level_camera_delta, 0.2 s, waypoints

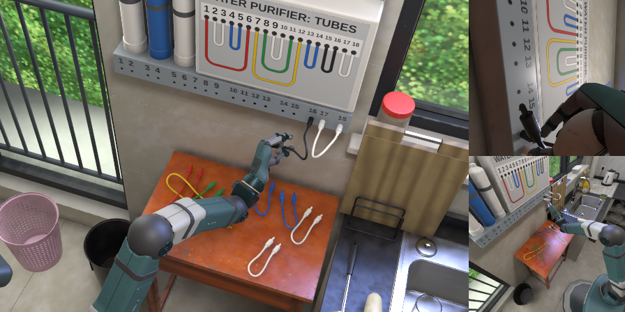R 204 1253 1067, 84 6 54, -17 -92 35, 9, tips 15 30 124, 15 63 125, 6 44 74. Base. Camera 1649, 3 78 63, 100 -4 0

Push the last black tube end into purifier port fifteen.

R498500497500500500507t500495500i500505500m500500500
